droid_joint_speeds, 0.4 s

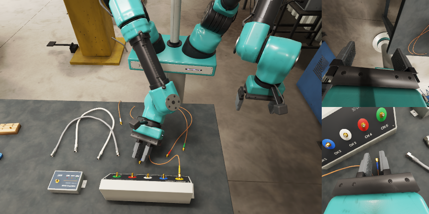R joints -21 59 91 63 -46 129, 732 -38 33, 81 -21 -54, -25 -97 -1, 22. L joints -2 26 112 -28 46 22, 566 314 149, 0 0 -100, 0 -100 0, 94. Camera 1048 82 633, -67 -10 -74, -14 99 -1

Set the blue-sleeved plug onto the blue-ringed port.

[0.00, 0.05, -0.02, 0.00, -0.04, 0.04, 0.77, 0.00, 0.00, 0.00, 0.00, 0.00, 0.00, 0.00]
